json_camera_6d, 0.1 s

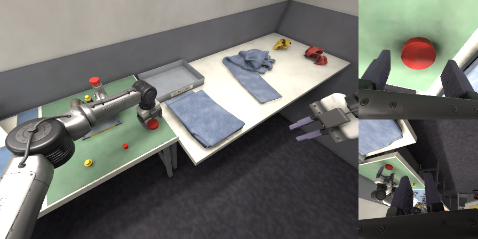R 316 31 373, -45 46 77, 26 89 -38, 21. L -134 0 693, 0 62 79, 74 -53 42, 81. Base. Head 0 52. Camera 594, 0 -62 -79
{"right": {"position": [0.316, 0.031, 0.373], "rotation": [0.853, -0.032, 0.522, 0.263, 0.888, -0.376], "gripper": 0.021}, "left": {"position": [-0.134, 0.000, 0.693], "rotation": [-0.677, -0.578, 0.455, 0.736, -0.534, 0.416], "gripper": 0.081}, "base": [0.000, 0.000, 0.000], "head": [0.003, 0.908]}

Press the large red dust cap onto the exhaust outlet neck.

{"right": {"position": [0.315, 0.030, 0.373], "rotation": [0.853, -0.032, 0.522, 0.263, 0.888, -0.376], "gripper": 0.021}, "left": {"position": [-0.133, 0.010, 0.705], "rotation": [-0.677, -0.578, 0.455, 0.736, -0.534, 0.416], "gripper": 0.081}, "base": [0.000, 0.000, 0.000], "head": [0.003, 0.908]}
